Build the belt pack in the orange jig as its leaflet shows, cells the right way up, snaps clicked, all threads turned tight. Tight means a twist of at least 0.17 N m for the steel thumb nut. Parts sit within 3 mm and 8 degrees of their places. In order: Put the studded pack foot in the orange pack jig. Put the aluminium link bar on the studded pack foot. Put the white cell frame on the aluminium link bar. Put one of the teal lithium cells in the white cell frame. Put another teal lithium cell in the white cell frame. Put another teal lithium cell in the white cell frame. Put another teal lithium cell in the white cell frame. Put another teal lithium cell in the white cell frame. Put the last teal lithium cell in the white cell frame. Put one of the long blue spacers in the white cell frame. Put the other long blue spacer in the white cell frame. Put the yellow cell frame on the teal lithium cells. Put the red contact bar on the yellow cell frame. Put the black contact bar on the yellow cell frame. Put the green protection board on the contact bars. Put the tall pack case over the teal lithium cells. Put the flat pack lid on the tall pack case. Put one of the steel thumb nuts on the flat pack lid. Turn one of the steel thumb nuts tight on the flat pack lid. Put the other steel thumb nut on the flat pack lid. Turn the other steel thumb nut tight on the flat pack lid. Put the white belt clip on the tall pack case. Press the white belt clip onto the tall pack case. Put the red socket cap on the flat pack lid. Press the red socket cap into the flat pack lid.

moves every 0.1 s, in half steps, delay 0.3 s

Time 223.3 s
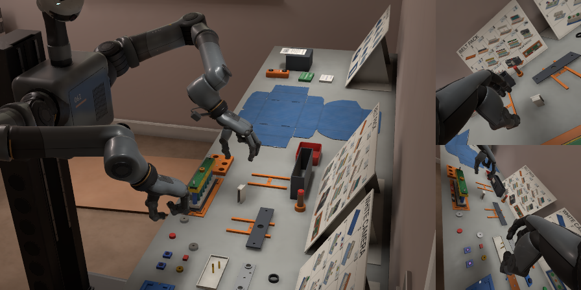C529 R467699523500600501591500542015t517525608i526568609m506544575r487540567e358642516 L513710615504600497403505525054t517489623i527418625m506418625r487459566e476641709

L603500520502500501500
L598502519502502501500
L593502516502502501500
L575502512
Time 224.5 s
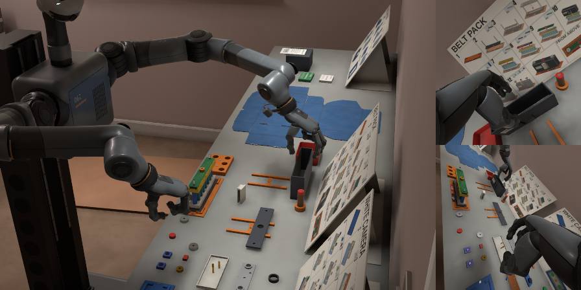C529 R467699523500600501591500542015t517525608i526568609m506544575r487540567e358642516 L559713623499600500404499528054t517489623i527418625m506418625r487459566e480653699

L500514500
L500530500
L500542500
L499544502501502498500
L497536500
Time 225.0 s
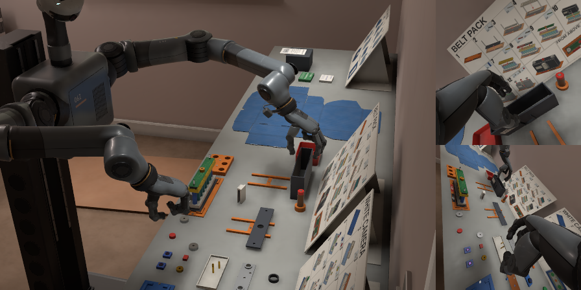C529 R467699523500600501591500542015t517525608i526568609m506544575r487540567e358642516 L559714623500600500404500528054t517489623i527418625m506418625r487459566e481653699

L497526500500500500500
L500514500
hold
hold
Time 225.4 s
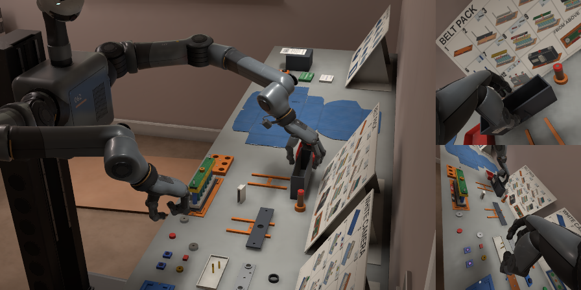C529 R467699523500600501591500542015t517525608i526568609m506544575r487540567e358642516 L559723623500600501404500528054t517489623i527418625m506418625r487459566e481656698

Lt500496500i500503500m500503500
Lt500494500i500505500m500505500
Lm500505500
Lt500496500i500505500m500505500
L500500500t500496500i500505500m500505500
